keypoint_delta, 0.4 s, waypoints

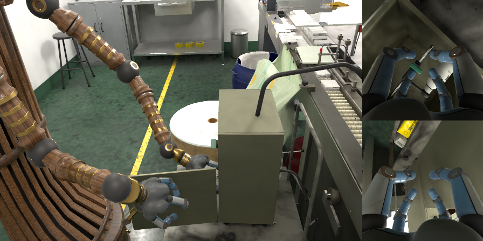R -82 802 764, 50 74 44, 14 -57 81, 54, tips 0 -37 179, 37 0 179, 0 37 179, -36 0 179. L 118 931 996, 83 45 -34, -42 89 17, 56, tips 0 37 179, 36 0 179, 0 -39 179, -37 0 179. Camera 1569, -4 52 86, 100 7 0

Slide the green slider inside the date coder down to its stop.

R500501505514493495485506505t500500501i500500500m500500500r500500500 L500509499501497501495517503t500500501i501500500m500505498r500500500
